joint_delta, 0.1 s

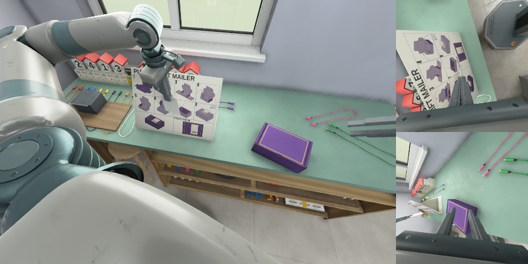R joints 75 47 -75 63 127 -77 10, 717 -287 990, 2 74 -67, -1 -67 -74, 40. L joints 85 74 -74 137 88 -98 -18, 442 376 1048, 16 7 -99, -97 -16 -17, 0. Torso joints 736. Base. Head 31 54. Camera 117 39 1451, 49 30 -82, 52 -85 0

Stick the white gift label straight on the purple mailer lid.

R500501501501500500500500 L505362494481499474596500 B500500500
